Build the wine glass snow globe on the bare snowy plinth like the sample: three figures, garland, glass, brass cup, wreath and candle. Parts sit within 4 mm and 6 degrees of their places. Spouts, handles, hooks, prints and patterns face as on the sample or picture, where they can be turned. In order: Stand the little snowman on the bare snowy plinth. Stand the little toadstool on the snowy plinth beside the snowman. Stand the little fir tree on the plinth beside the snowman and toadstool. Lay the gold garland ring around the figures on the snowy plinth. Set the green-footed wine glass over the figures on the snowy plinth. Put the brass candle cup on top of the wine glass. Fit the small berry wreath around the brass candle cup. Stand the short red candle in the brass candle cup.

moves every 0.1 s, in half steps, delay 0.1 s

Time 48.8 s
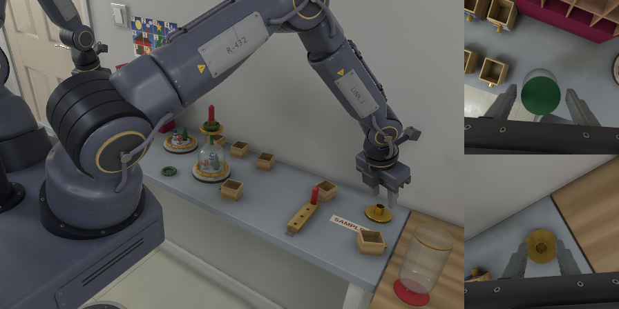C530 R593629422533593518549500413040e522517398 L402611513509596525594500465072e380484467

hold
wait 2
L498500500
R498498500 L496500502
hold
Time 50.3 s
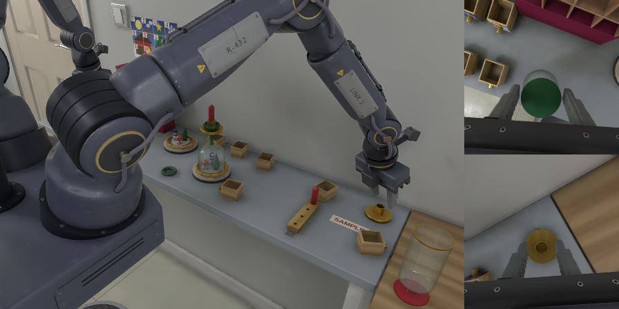C530 R593629422533593518549500413040e521517398 L402611514509596525594500465054e381484468

L498498500
L498488500
L500474498
L508454496500502500500
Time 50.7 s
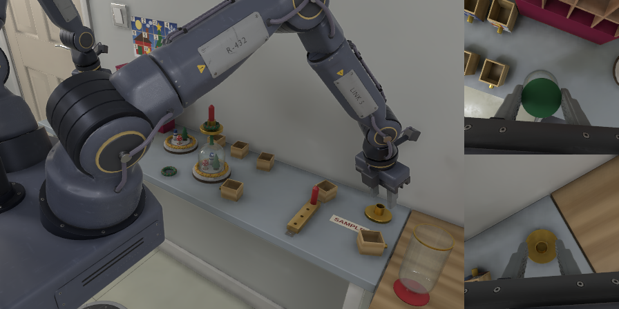C530 R593629422533593518549500413040e521517398 L402610514509596525594500465054e379483466

L522440494500504500500
L550432493500508500500
L576436489500512500500
L590444485500516500500
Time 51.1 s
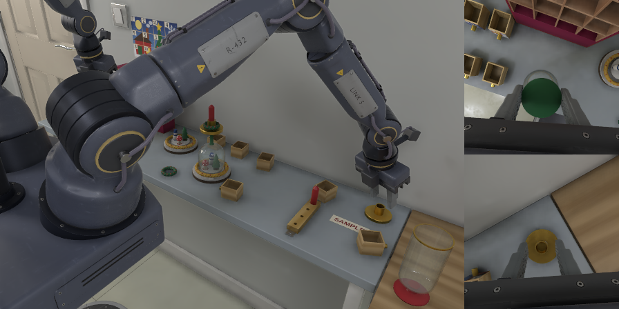C530 R593629422533593518549500413040e521517398 L407599513510596525592500462054e377479459

L596448485500518500500
L596456485498516500500
L600460483498518500500
L604468483500518498500
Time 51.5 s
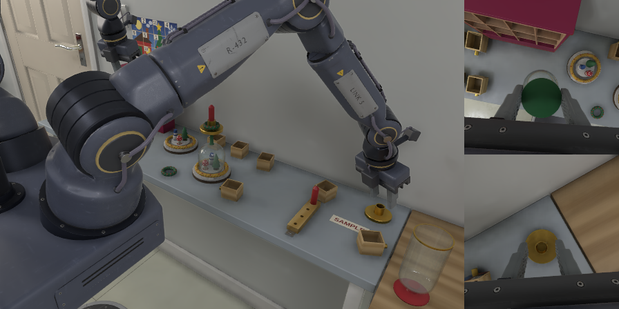C530 R593629422533593518549500413040e521517398 L428588511513596523587500451054e381477455

L604474483500518498500
L602482483500518498500
L594490485502516500500
L572508489502510500500
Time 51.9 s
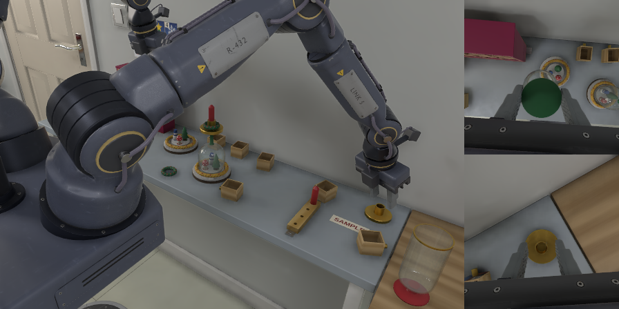C530 R593629422533593518549500413040e521517398 L453582507516596521579500438054e394480457

L546526493500506498500
L520534496
L504532498
L496520500
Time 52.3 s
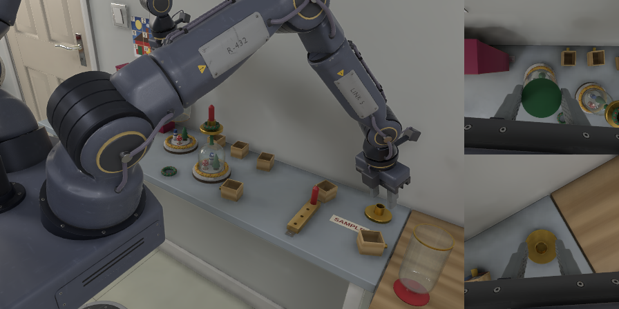C530 R593629422533593518549500413040e521517398 L462588506517596520576500435054e401483459

L496506500
hold
hold
L498508500
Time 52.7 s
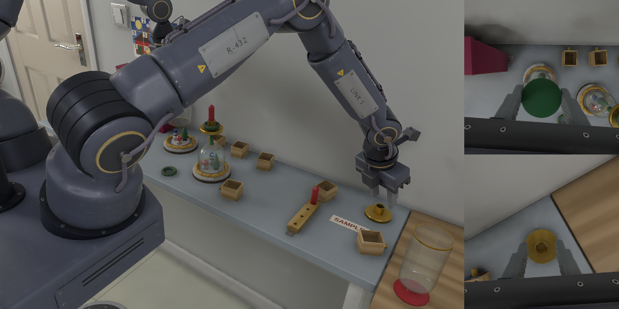C530 R593629422533593518549500413040e521517398 L462590506517596520576500435054e401484459

L498522502
L498534502
L498540500
L498544498
